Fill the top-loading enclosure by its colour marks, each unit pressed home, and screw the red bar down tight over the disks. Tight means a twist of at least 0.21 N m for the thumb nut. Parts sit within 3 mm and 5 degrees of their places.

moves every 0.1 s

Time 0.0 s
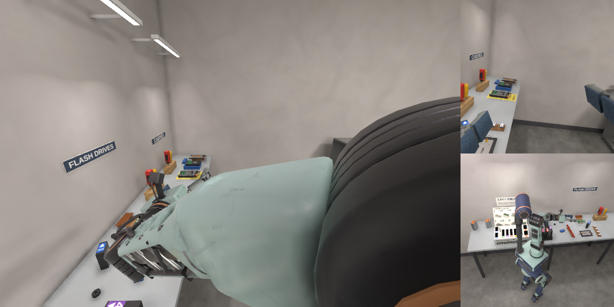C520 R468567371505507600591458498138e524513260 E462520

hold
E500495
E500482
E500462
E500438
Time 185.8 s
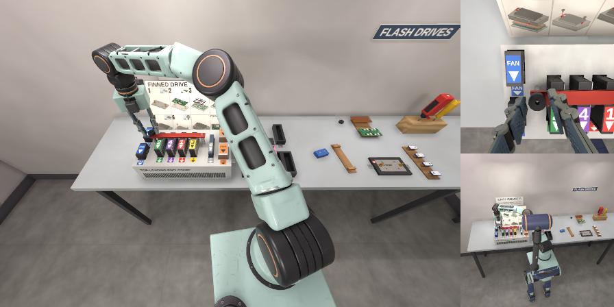C553 R418623374499600500593500537036e497548335 E491553

R500500500500445500500
R500500500500466500500
R500500500500489500500
hold
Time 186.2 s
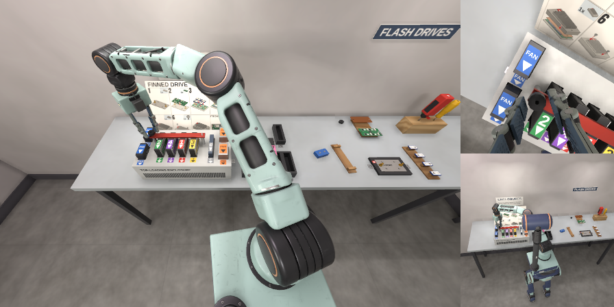C553 R419623374499600500570500571036e498550336 E491553

hold
R500500500500525500463
R500500500500550500500
R500500500500559500500e498495496
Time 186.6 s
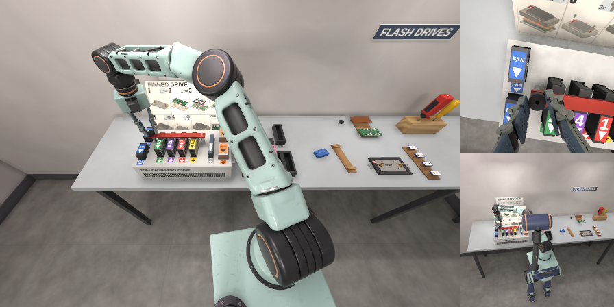C553 R418623374499600500595500530027e497548335 E491553

R500500500500559500500
R500500500500558500500
R500500500500560500500
R500500500500559500500
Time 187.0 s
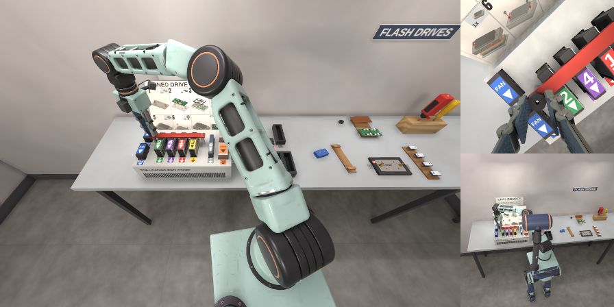C553 R418623374499600500583501445027e496545332 E491553

R500500500500559500500
R500501500500560500500
R500501500500559500500e496495494
R500501500500558500500
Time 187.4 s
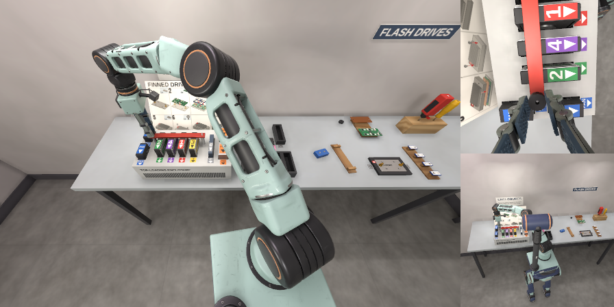C553 R418623374499600500509500400026e494542329 E491553

R500501500500558500500
R500501500500559500500
R500501500500560500500
R500501500500559500500
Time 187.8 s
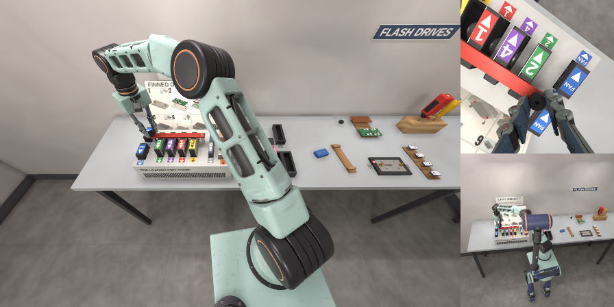C553 R418623374499600500428499431026e491539325 E491553

R500501501500559500500e495497495
R500501501500559500500
R500501501500559500500
R500501501500559500500
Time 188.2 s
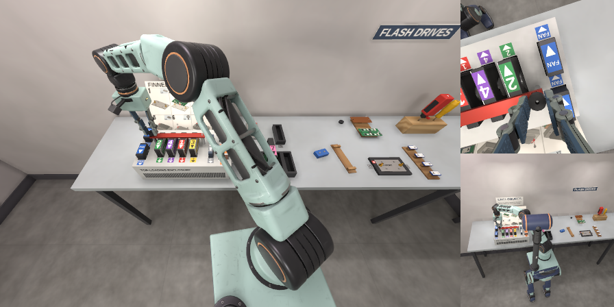C553 R418623374499600500401499514026e488538322 E491553

R500501501500556500500
R500501501500542500500
R501501501500527500500
R501501501500521500500
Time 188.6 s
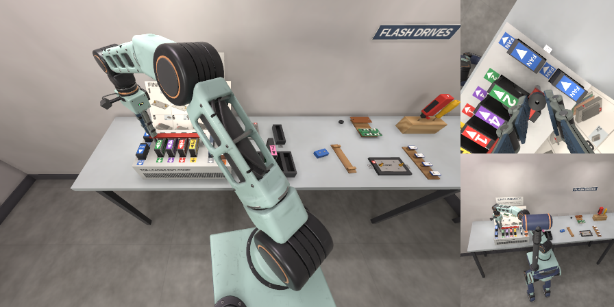C553 R418623374499600500424499565026e486537319 E491553

R501501501500520500500
R501501500500519499500
R501501500500522499500
R501501500500536500500
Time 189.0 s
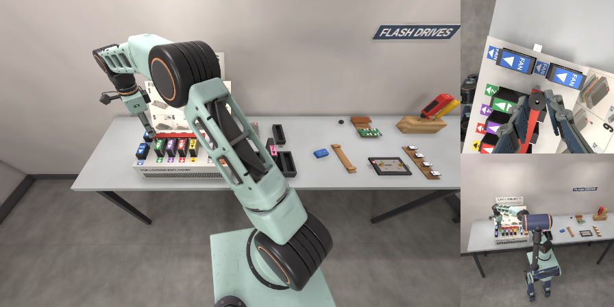C553 R418623374499600500452499588026e485536318 E491553

R501501501500550500500e495500495
R501501500500557499500
R501501500500551499510
R501501500500509499509
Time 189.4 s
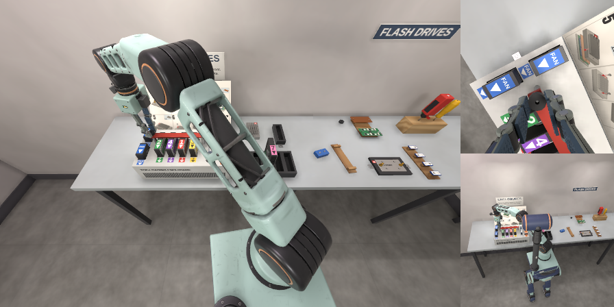C553 R418623374499600500521500598029e482536315 E491553

R501501500500465499500
R500500500500445500500
R499499500500441500500
R499499500500440500500e509502511
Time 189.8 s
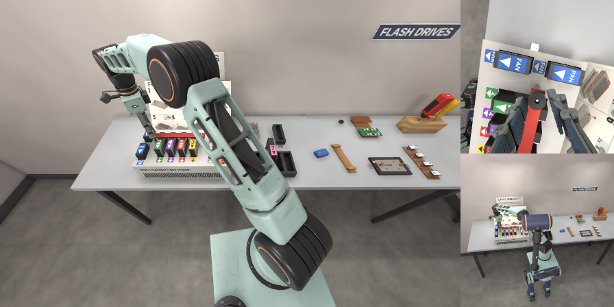C553 R418623374500600501444499583036e484536317 E491553

R500500500500441500500
R500500500499441500500
R500500500499441500500
R500501500500441500500
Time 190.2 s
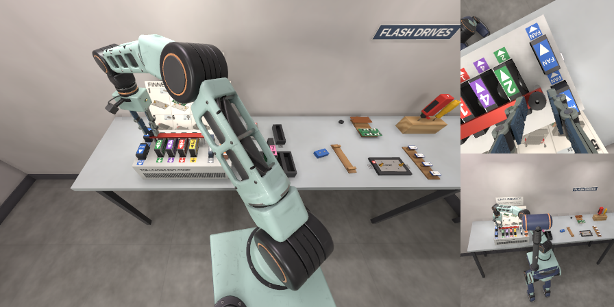C553 R419624374500600500400500508036e488538322 E491553

R500500500500442500500
R499500500500440500500
R500500500500440500500
R500500500500442500500e509506510
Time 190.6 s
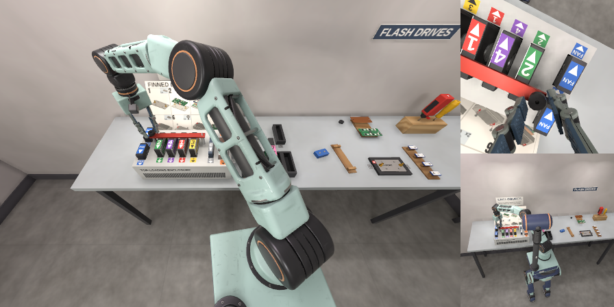C553 R418623374499600500432500426036e490539325 E491553

R500500500500441500500
R500500500500442500500
R500500500500442500500
R500500500500442500500
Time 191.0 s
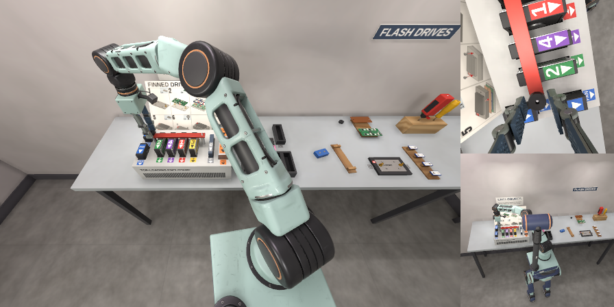C553 R418623374499600500515500401036e493542329 E491553

R500500500500440500500
R500500500500442500500
R500501500500442500500e505509509
R500500500500441500500
